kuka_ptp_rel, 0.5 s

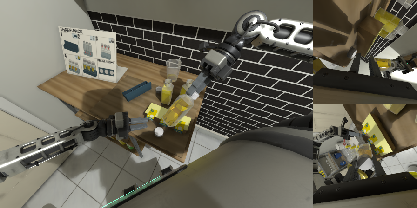R joints 105 92 -102 125 -52 78 16, 290 -250 239, -10 63 -77, 20 -74 -64, 42. L joints 56 35 -97 99 -28 24 2, 332 -73 75, -12 -96 -27, 24 -29 93, 24. Torso joints 413. Base. Head -24 52. Camera 109 -30 498, 56 -25 -79, -41 -91 0

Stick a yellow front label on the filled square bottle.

R: PTP_REL {A1 0.03, A2 0.02, A3 0.03, A4 0.09, A5 -0.02, A6 -0.01, A7 0.09}
R: GRIP(31.7)
L: PTP_REL {A1 0.99, A2 -4.19, A3 0.43, A4 -4.81, A5 0.43, A6 1.56, A7 0.89}
L: GRIP(21.4)
